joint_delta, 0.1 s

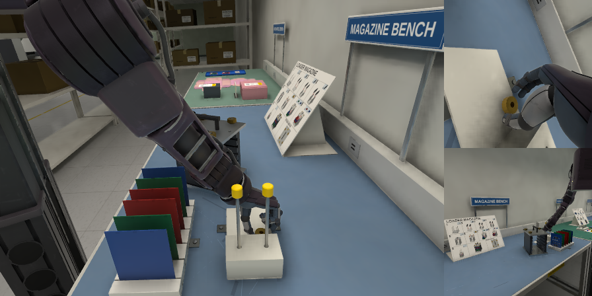R joints 6 53 -63 78 -24 -31 89, 334 -352 25, 0 -21 -98, 100 0 0, 36, tips 13 15 104, 20 64 106, 5 64 106, -8 33 56, -18 33 50. Torso joints 929. Base. Camera 78 -677 415, 43 80 -43, 87 -49 -6

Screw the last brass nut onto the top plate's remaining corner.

R497490504484489507505501t500499500i500500500m500500500r500500499l500500500
